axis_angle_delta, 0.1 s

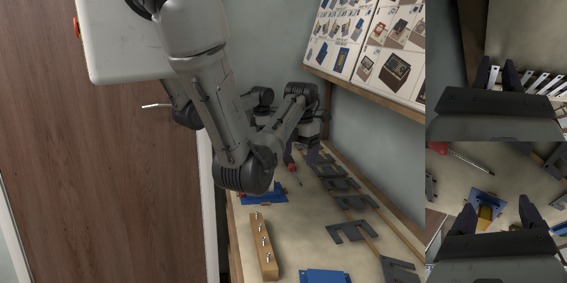R 423 31 121, 0 0 -100, 35 -94 0, 77. L 496 397 42, 0 0 -100, -30 -95 0, 26. Base. Camera -71 -700 489, 29 89 -34, 94 -33 -5

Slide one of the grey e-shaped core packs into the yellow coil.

right position: 3.4 -0.9 -2.8; rotation: 0.00 0.00 -1.00 18.0
left position: -0.1 0.0 0.0; rotation: -0.66 0.09 -0.75 0.1
